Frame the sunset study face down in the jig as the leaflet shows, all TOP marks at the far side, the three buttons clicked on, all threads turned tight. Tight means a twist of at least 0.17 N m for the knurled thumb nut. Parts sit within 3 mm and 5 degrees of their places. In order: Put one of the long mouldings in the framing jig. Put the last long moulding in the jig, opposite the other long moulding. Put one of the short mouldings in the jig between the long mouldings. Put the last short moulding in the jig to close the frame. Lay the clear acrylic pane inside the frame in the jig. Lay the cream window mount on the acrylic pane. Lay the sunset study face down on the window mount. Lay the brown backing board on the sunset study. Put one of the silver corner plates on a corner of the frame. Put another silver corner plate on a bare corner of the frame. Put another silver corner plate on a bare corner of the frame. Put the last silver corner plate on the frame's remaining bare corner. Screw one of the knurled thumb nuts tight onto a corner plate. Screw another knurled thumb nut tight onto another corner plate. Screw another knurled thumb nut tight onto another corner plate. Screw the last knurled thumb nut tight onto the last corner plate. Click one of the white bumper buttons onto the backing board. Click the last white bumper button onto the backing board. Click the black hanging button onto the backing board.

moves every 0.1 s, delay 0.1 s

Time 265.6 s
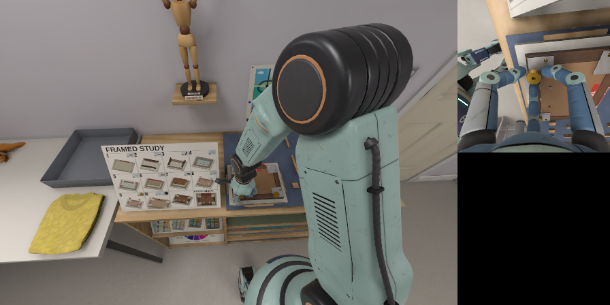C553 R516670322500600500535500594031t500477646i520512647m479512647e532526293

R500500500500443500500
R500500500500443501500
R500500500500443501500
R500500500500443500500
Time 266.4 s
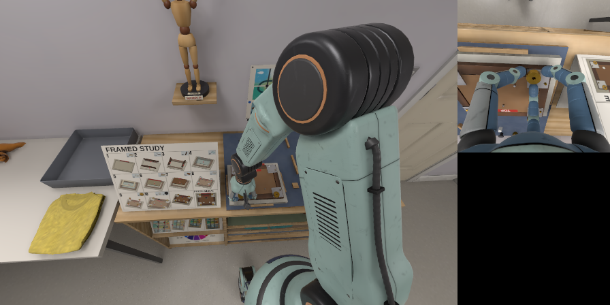C553 R516670322500600500404500530031t500477646i520512647m479512647e533526293

R500500500500443500500
R500500500500443500500
R500500500500443500500
R500500500500442500500
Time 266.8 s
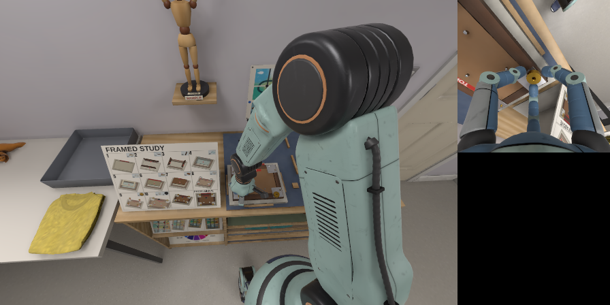C553 R516670322500600500415500447031t500477646i520512647m479512647e532526293

R500500500500442500500
R500500500500443500500
R500500500500447500500t500504500i495497500m505498500
R500500500500468500500
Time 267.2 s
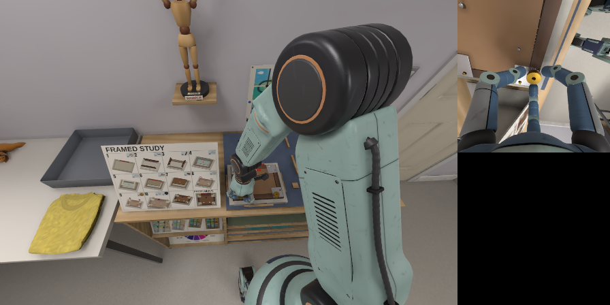C553 R516670322500600500486500401031t500477646i520512647m479512647e532526293

R500500500500489500500t500504500m505497500
Rt500504500i495497499m505497499
Rt500504500i499500499
Rt500502499i496498498m504498498
Rt500507497i490494495m510494495
